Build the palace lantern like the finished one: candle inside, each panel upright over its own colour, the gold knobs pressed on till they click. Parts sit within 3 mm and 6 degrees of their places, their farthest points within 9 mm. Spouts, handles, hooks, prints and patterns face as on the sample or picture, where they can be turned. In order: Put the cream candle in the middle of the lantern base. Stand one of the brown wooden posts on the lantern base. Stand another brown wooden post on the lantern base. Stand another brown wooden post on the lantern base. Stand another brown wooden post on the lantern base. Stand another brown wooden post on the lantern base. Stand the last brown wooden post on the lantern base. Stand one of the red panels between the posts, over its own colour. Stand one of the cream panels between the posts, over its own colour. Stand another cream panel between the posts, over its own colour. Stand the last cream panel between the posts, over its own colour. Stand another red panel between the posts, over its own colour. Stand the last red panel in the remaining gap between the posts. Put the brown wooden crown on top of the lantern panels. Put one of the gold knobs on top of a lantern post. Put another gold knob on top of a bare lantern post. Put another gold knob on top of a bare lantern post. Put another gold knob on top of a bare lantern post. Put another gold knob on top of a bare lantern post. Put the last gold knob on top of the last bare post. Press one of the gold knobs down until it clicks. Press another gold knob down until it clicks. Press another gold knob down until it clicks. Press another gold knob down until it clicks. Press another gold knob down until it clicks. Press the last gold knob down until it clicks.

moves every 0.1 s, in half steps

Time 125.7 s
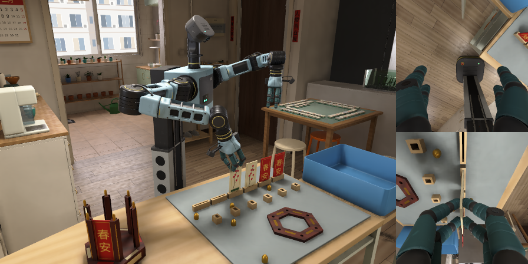C519 R535619498532593520447500585000t518493630i519506631m481507630r481493631e443554494 L596584604500600500463500407112t519566631i519434631m481434631r481566631e586541679

R447412455500536500500e439492545
R420420430500558500500e419490565
R402432415500574500500e417490577
R394444405502588501500
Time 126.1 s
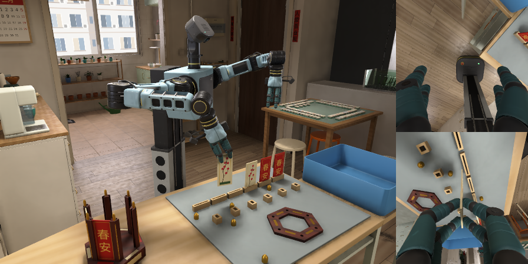C519 R521606485537593507481500598000t518493630i519506631m481507630r481493631e430553504 L596584604500600500463500407112t519566631i519434631m481434631r481566631e586541679

R393448404502596501500
R394450403500602500500
R394450403499608502500e467474558
R394450403499610502500e478474544
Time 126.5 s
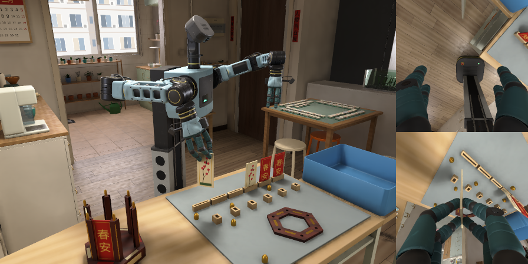C519 R503597467534593485542500591000t518493630i519506631m481507630r481493631e420549517 L596584604500600500463500407112t519566631i519434631m481434631r481566631e586541679

R394450405500612500500e489470532
R395450404500614500500e499464517
R394452403499614502500e509462502
R395450401499612502500e516464487
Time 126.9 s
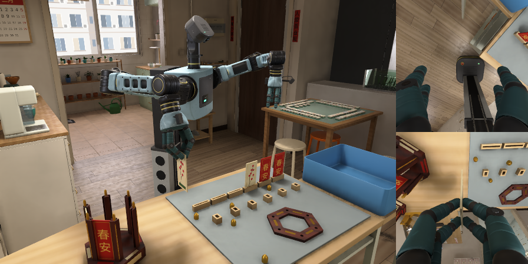C519 R484589450517593467590500544000t518493630i519506631m481507630r481493631e419543521 L596584604500600500463500407112t519566631i519434631m481434631r481566631e586541679

R396450399499610502500e523466475
R395448398497606500500
R395450398497602500500
R394454400499596502500
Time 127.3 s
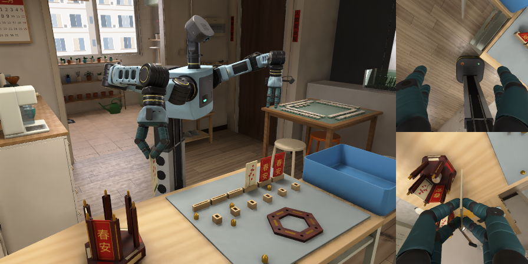C519 R466580431494593464598499483000t518493630i519506631m481507630r481493631e424538515 L596584604500600500463500407112t519566631i519434631m481434631r481566631e586541679

R398462404497588503500
R414486419497568503500
R435508440496548502500
R460514466496528502500
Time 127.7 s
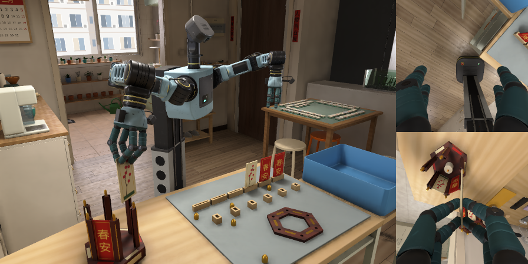C519 R451578418481593469585500447000t518493630i519506631m481507630r481493631e433536506 L596584604500600500463500407112t519566631i519434631m481434631r481566631e586541679

R479508488
hold
hold
hold
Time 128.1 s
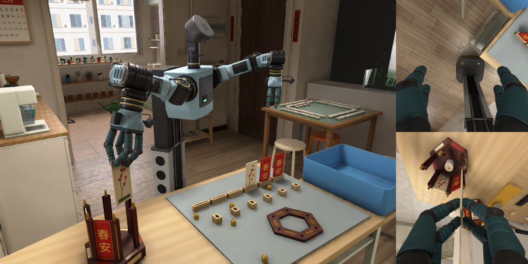C519 R450579417479593469583500444000t518493630i519506631m481507630r481493631e434536505 L596584604500600500463500407112t519566631i519434631m481434631r481566631e586541679

R499504492500502500500
R499508483500504500500
R497514485500506500500
R498516493
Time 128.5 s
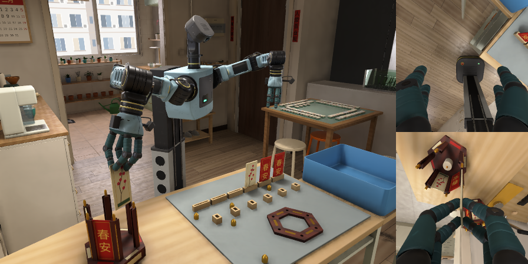C519 R450581414478593470581500442000t518493630i519506631m481507630r481493631e436537503 L596584604500600500463500407112t519566631i519434631m481434631r481566631e586541679

R498520499
R499522504e497512497
R499524504
R499522504
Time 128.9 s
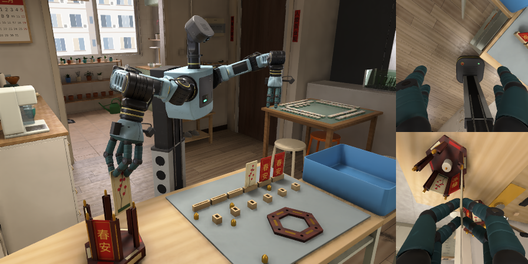C519 R450585414478593470581500441000t518493630i519506631m481507630r481493631e435539503 L596584604500600500463500407112t519566631i519434631m481434631r481566631e586541679

R499518502
R499514502
hold
hold
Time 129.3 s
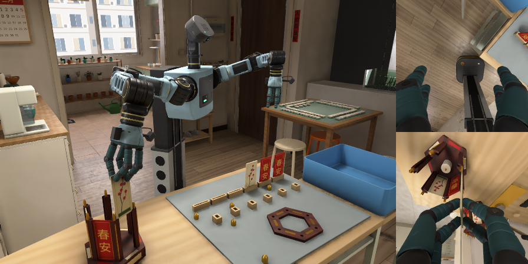C519 R450588414478593470581500441000t518493630i519506631m481507630r481493631e435539503 L596584604500600500463500407112t519566631i519434631m481434631r481566631e586541679

hold
hold
R500514503
R500532503502500501500
R502552501
